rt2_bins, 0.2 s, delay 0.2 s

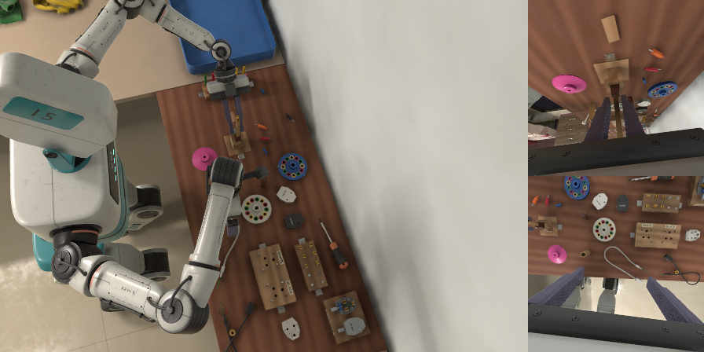R 416 -140 292, 0 0 -100, 0 -100 0, 128. L 497 185 93, 7 -71 -71, 100 10 0, 22. Base. Camera 366 -513 1514, 12 34 -93, 98 -19 6

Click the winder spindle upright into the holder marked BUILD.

0 128 128 128 128 128 128 0 128 128 126 128 128 128 255 128 128 128
